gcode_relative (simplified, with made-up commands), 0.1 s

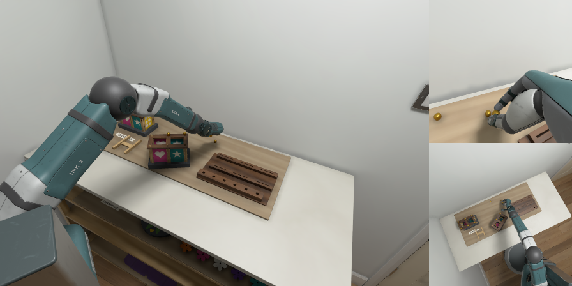R 395 -666 91, 56 -13 -82, -23 -97 0, 2, tips 15 36 125, 16 60 125, 6 45 63. Base. Camera -340 -194 724, 65 -44 -62, -53 -85 4

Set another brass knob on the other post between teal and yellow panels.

G91 G1 X-6.3 Y18.8 Z9.9 A0.1 B-0.1 C0.2 S0.0
